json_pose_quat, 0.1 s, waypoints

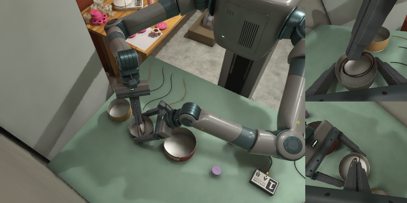R 684 -110 989, 34 37 -86, 73 -68 0, 2. L 687 -113 930, 41 -69 -60, -86 -51 0, 105. Camera 929 278 1783, -37 -42 -83, -65 75 -9
{"right": {"position": [0.684, -0.110, 0.989], "rotation": [0.103, -0.884, -0.388, -0.240], "gripper": 0.002}, "left": {"position": [0.687, -0.113, 0.930], "rotation": [0.222, 0.779, -0.441, 0.387], "gripper": 0.105}}

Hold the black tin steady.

{"right": {"position": [0.697, -0.109, 0.965], "rotation": [0.104, -0.887, -0.381, -0.237], "gripper": 0.000}, "left": {"position": [0.687, -0.112, 0.931], "rotation": [0.221, 0.778, -0.440, 0.391], "gripper": 0.099}}
